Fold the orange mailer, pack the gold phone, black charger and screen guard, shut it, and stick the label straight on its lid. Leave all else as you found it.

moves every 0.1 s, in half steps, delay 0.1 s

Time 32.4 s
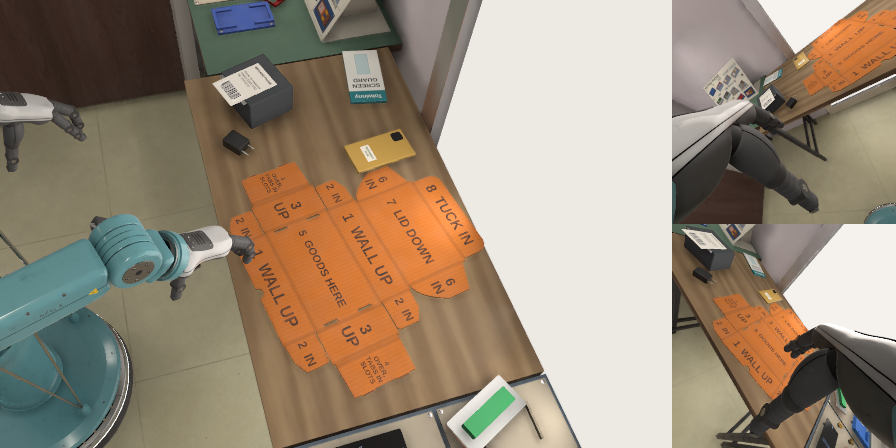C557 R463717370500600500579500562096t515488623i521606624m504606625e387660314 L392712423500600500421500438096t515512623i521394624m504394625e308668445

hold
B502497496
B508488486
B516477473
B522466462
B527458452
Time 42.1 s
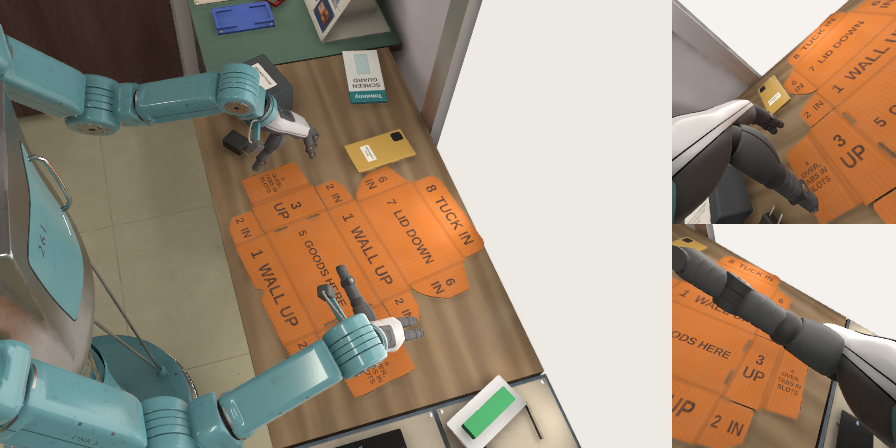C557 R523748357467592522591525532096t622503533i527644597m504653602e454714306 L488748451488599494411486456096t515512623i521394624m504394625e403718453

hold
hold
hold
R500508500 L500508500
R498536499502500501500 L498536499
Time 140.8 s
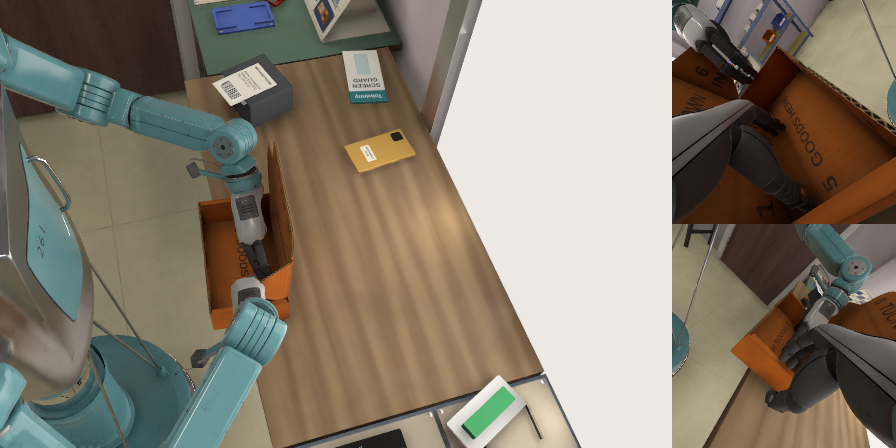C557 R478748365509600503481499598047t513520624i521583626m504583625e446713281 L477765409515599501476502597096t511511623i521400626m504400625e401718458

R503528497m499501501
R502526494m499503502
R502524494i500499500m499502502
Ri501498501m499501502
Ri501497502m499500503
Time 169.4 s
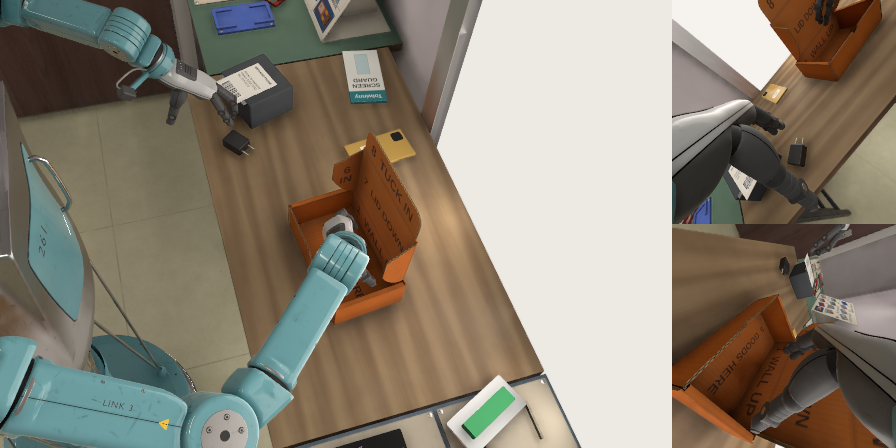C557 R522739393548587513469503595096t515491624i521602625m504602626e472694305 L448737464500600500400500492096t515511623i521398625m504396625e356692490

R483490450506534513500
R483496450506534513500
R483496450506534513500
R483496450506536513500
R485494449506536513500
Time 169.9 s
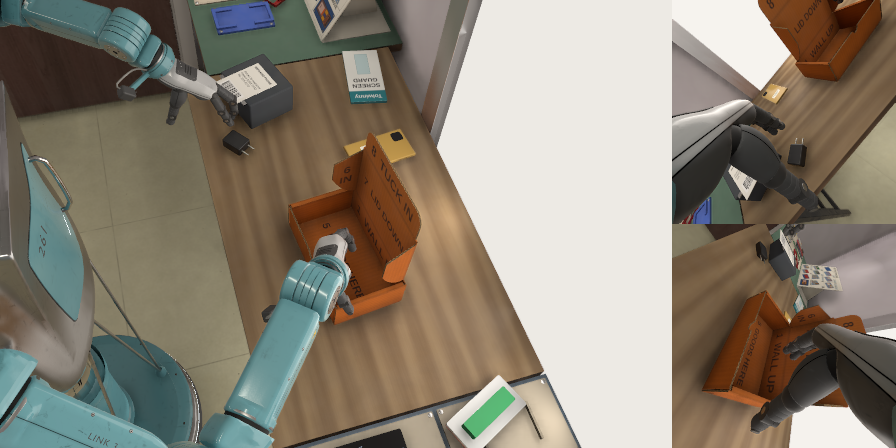C557 R517736379541591505500495600096t515491624i521602625m504602626e468696290 L448737464500600500400500492096t515511623i521398625m504396625e356692490

R485496449506534513500
R483496448506534513500
R483496448506534513500
R485496451506534513500
R484498453504534514500
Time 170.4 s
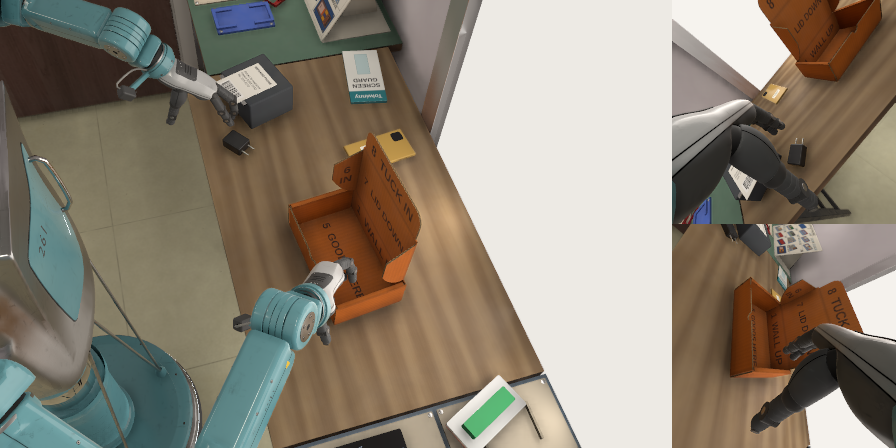C557 R512735365531595499532491594096t515491624i521602625m504602626e461698279 L448737464500600500400500492096t515511623i521398625m504396625e356692490

R483498456504534514500
R482498460506534513500
R480500464506534513500
R480504466506534515500
R478504470506534515500
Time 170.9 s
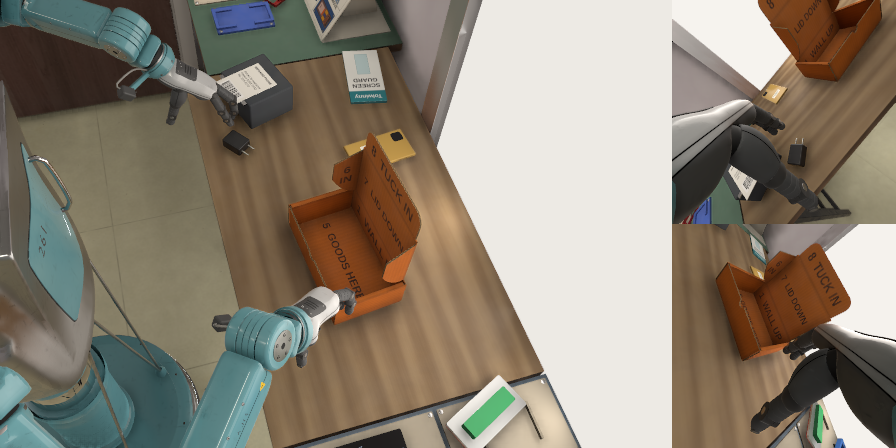C557 R507735354518598497561492579096t515491624i521602625m504602626e455699271 L448737464500600500400500492096t515511623i521398625m504396625e356692490

R478504472504534514500
R477506473504534514500e485502487
R479506474506534513500
R479506474506534513500
R479506474504532512500
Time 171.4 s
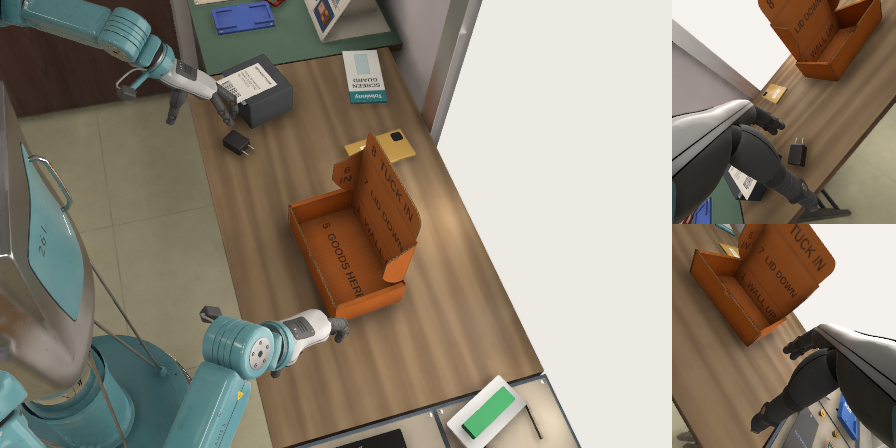C557 R500736346505600499583497556096t515491624i521602625m504602626e450700267 L448737464500600500400500492096t515511623i521398625m504396625e356692490

R486504485503520509500
hold
R500500500
hold
B500501499
B505507494
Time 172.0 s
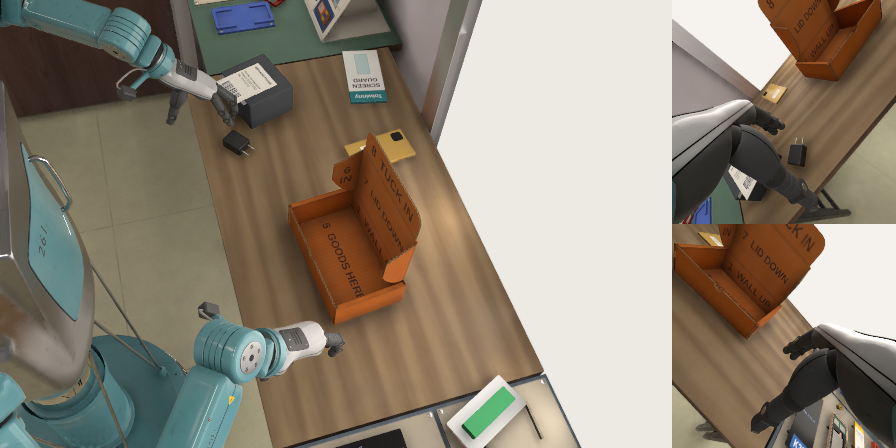C557 R498737344499600501589500545096t515491624i521602625m504602626e448701266 L448737464500600500400500492096t515511623i521398625m504396625e356692490

B514517484
B523528473
B530536464
L501502503 B535541458
B536543457
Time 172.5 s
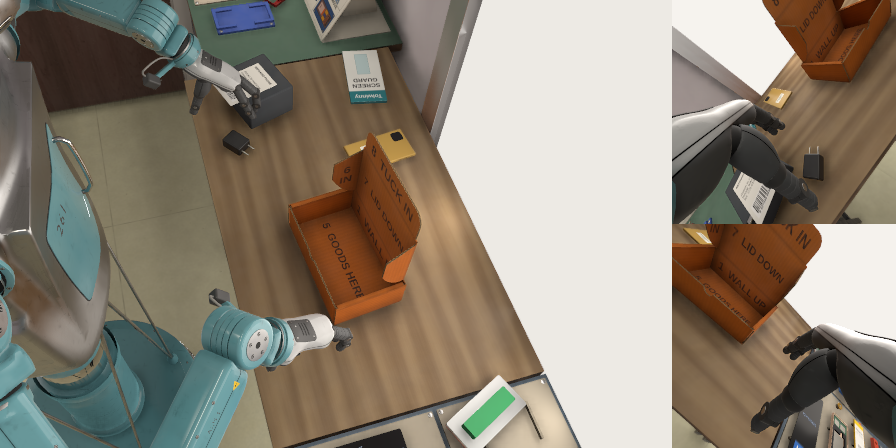C557 R501737348499600501592500538096t515491624i521602625m504602626e445701274 L461737472500600500400500500096t515511623i521398625m504396625e371692504

B534540460
B529534465
B522526474
B513515485
hold
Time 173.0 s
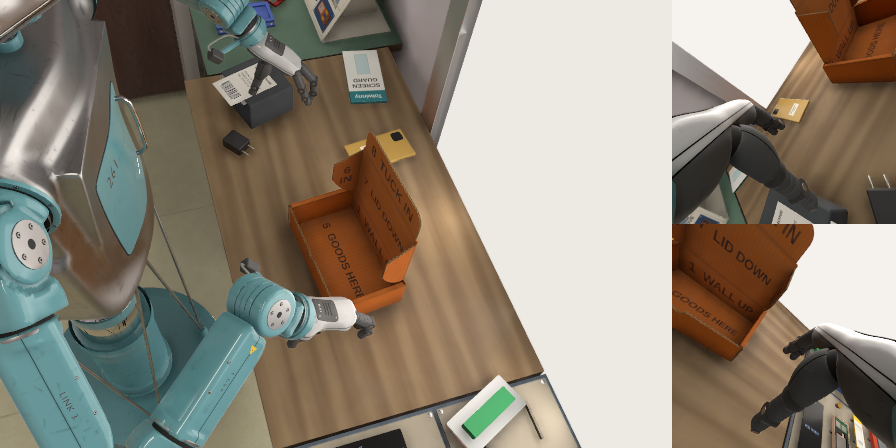C557 R510737355499600500597501525096t515491624i521602625m504602626e443701290 L487737483500600500401500514096t515511623i521398625m504396625e403692528

hold
hold
hold
hold
hold
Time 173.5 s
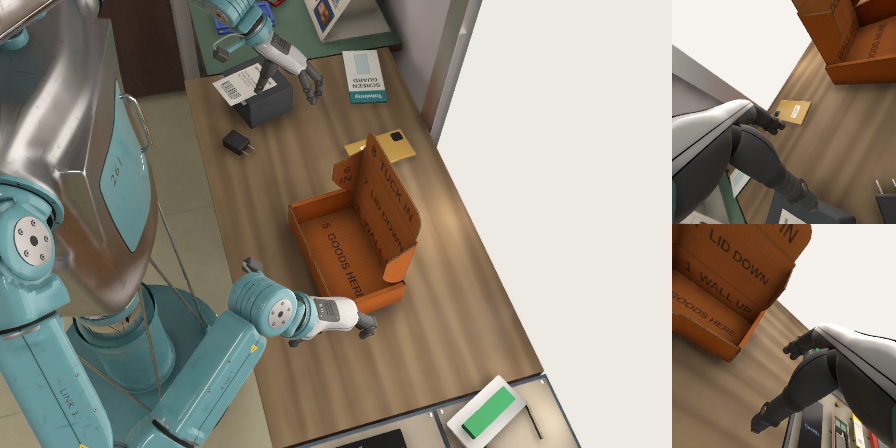C557 R510737355499600501597500524096t515491624i521602625m504602626e443701290 L488737483500600500401500515096t515511623i521398625m504396625e405692529

hold
L527510528500496500500t500499500m500501500
L555520558500490500500
L567524571500488500500
L568524569500488500500
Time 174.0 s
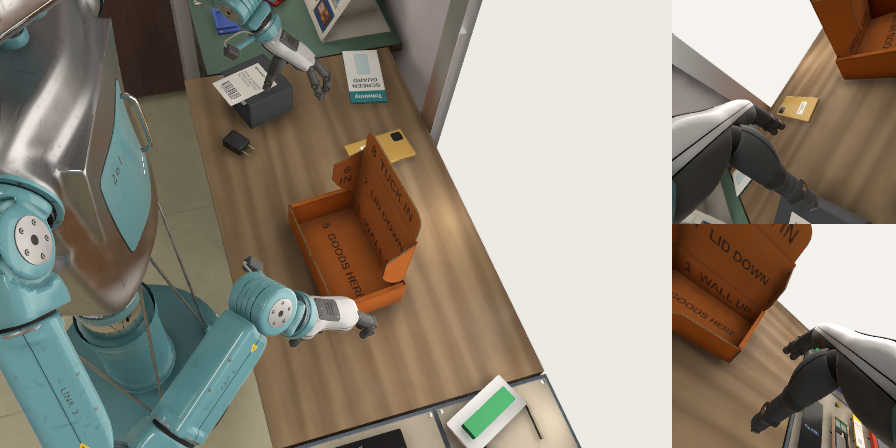C557 R510737355499600501597500524096t515491624i521602625m504602626e443701290 L494739489500600500401500511096t515510624i521398625m504396625e407692529

L568522569501488498500
L566522568501488498500
L566522568501488498500
L566524568500488500500
L566524568500488500500
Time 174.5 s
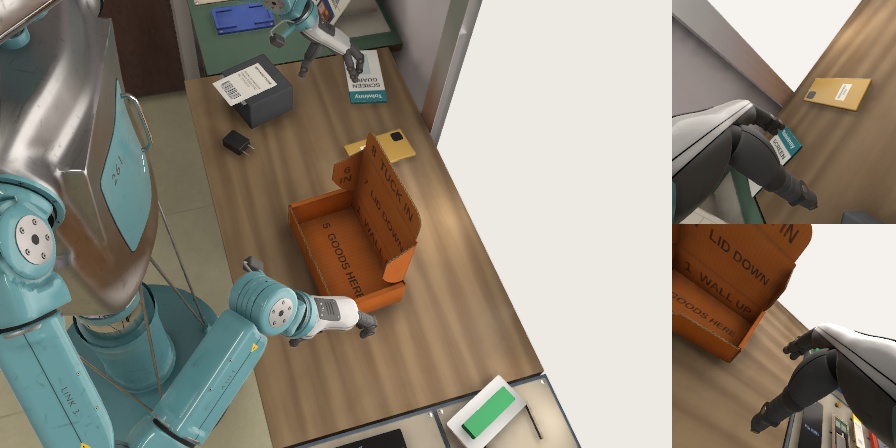C557 R510737355499600501597500524096t515491624i521602625m504602626e443701291 L512745508500600500400500501096t515510624i521398625m504396625e417697525

L567522571503488499500
L565522570503486499500
L561522564501488498500
L540514538
L515504513503498499500
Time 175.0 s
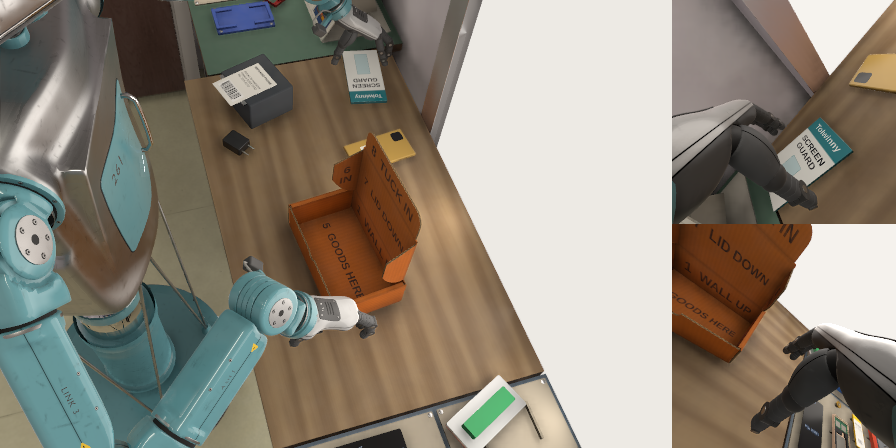C557 R510737355499600501597500524096t515491624i521602625m504602626e443701291 L529751526500600499401500490096t515510623i521398625m504396625e433699519

hold
L497500501
L499506502i500499500
L502530501
L502552501
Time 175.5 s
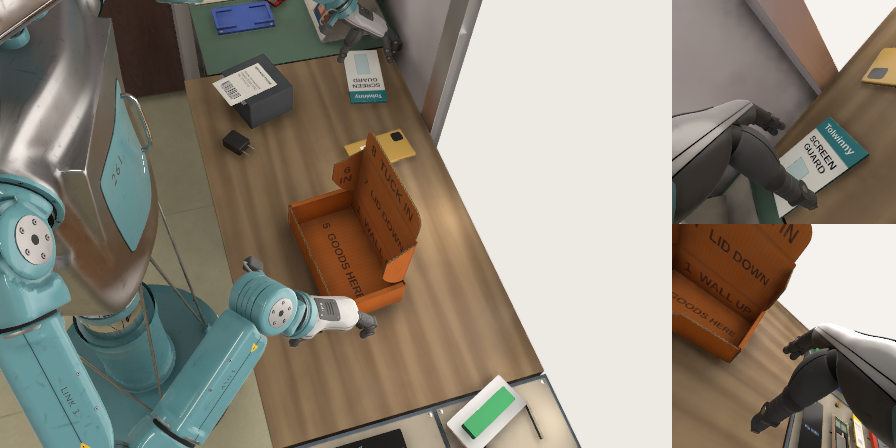C557 R510737355499600501597500524096t515491624i521602625m504602626e443701291 L531752528500600500401500489096t515510623i521398625m504396625e435699518

L502552501
L500542500
L500532500
L500524500
L500514500
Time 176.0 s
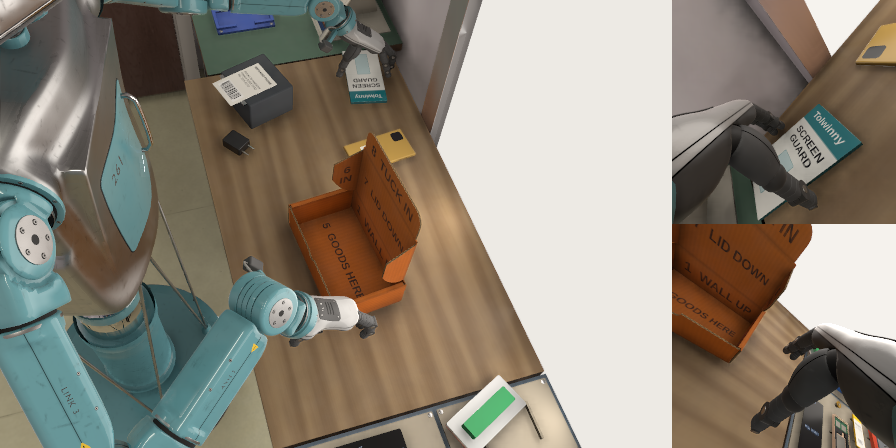C557 R510737355499600501597500524096t515491624i521602625m504602626e443701291 L531764528500600500401500489096t515510624i521397625m504396625e438702514

hold
hold
Lm500501500
Lt500494501i500503500m500504500
Lt500489501i500509500m500509500
Lt500486501i500512500m500513501
